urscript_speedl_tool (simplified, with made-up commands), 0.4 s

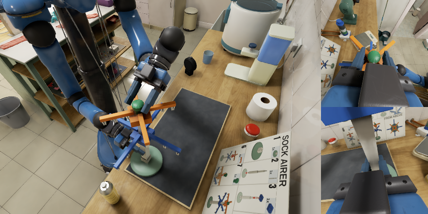R -72 688 350, 84 27 -48, -49 0 -87, 26. L -71 397 345, -47 54 -70, -83 1 56, 53. Base. Camera 1832, 0 76 65, 100 0 0

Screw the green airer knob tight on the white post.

right: speedl(in_tool([0.000, 0.000, 0.000, 0.00, 0.00, 0.00]), a=5)
right: rq_move(218)
left: speedl(in_tool([-0.003, -0.007, 0.000, 1.32, 0.00, -0.82]), a=5)
left: rq_move(111)
set_base([0.000, 0.000, 0.000])
